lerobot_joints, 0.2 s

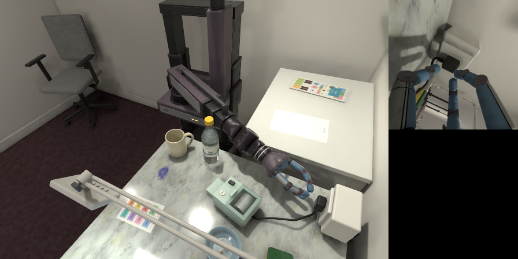R joints -60 43 36 43 -11 -40, 396 678 84, 37 92 -14, 11 11 99, 24, tips 0 -37 147, 9 5 147, -10 6 147. Torso joints 390. Camera 813 602 681, -58 -43 -69, -51 85 -10
{"j1.pos": -60.5, "j2.pos": 42.8, "j3.pos": 36.3, "j4.pos": 43.1, "j5.pos": -11.3, "j6.pos": -39.9, "grip.pos": 17, "thumb_x.pos": 0.0, "thumb_y.pos": -37.3, "thumb_z.pos": 146.6, "index_x.pos": 9.4, "index_y.pos": 5.2, "index_z.pos": 147.0, "middle_x.pos": -10.4, "middle_y.pos": 5.9, "middle_z.pos": 146.9, "t1.pos": 389.7}

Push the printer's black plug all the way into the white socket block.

{"j1.pos": -59.9, "j2.pos": 44.3, "j3.pos": 37.8, "j4.pos": 40.1, "j5.pos": -12.8, "j6.pos": -37.4, "grip.pos": 11, "thumb_x.pos": 0.0, "thumb_y.pos": -25.3, "thumb_z.pos": 146.6, "index_x.pos": 9.1, "index_y.pos": 4.9, "index_z.pos": 147.0, "middle_x.pos": -9.3, "middle_y.pos": 4.9, "middle_z.pos": 147.1, "t1.pos": 389.7}
